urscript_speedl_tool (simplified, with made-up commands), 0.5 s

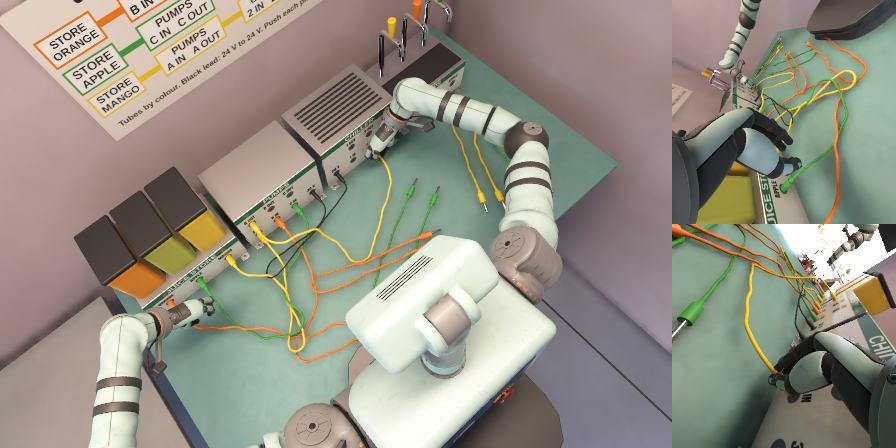R 8 1053 644, -8 99 8, -77 -1 -64, 4, tips 15 32 104, 17 47 105, 3 51 105. L -399 955 194, -7 99 10, -77 1 -64, 20, tips 12 -23 105, 18 -55 105, 3 -56 105. Base. Camera 1104, -10 92 39, 99 10 0

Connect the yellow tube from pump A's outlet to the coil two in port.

right: speedl(in_tool([-0.021, 0.001, 0.002, 0.00, 0.00, 0.00]), a=5)
right: rq_move(255)
right: set_thumb([0.003, 0.014, -0.016])
right: set_index([-0.001, -0.010, -0.008])
right: set_middle([0.000, -0.006, -0.003])
left: speedl(in_tool([0.000, 0.000, 0.000, 0.00, 0.00, 0.00]), a=5)
left: rq_move(193)
left: set_thumb([0.000, 0.000, 0.000])
left: set_index([0.000, 0.000, 0.000])
left: set_middle([0.000, 0.000, 0.000])
set_base([0.000, 0.000, 0.000])
